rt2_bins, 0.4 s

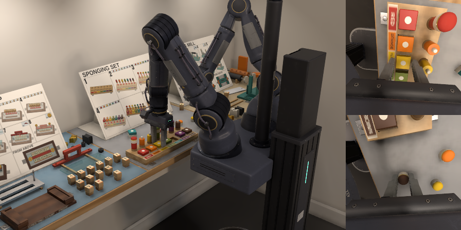R 308 -66 26, 0 -1 -100, 100 -8 0, 24. L 300 219 47, 0 0 -100, 100 1 0, 39. Base. Camera -777 1362 840, 61 -69 -40, -75 -66 1

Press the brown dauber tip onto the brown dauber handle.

0 138 156 172 128 127 132 255 146 120 172 128 128 110 165 128 128 128
